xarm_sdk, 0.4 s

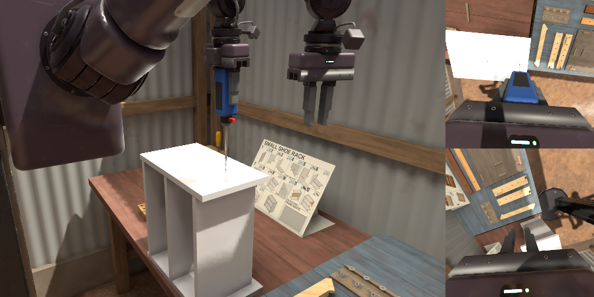R 447 -269 571, 0 1 -100, -97 25 0, 20. L 394 -45 583, 2 0 -100, 5 -100 0, 42. Base. Camera -38 -684 711, 52 79 -31, 84 -55 1
right.set_servo_cartesian([447.1, -269.0, 571.2, 180.0, 0.4, -104.6])
right.set_gripper_position(157)
left.set_servo_cartesian([394.0, -44.6, 583.4, 179.9, -1.3, 2.9])
left.set_gripper_position(323)
base.move(0.0, 0.0, 0.0)

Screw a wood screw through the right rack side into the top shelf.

right.set_servo_cartesian([447.0, -269.0, 571.2, 180.0, 0.4, -104.6])
left.set_servo_cartesian([394.0, -44.8, 574.0, 179.9, -1.3, 2.9])
left.set_gripper_position(244)
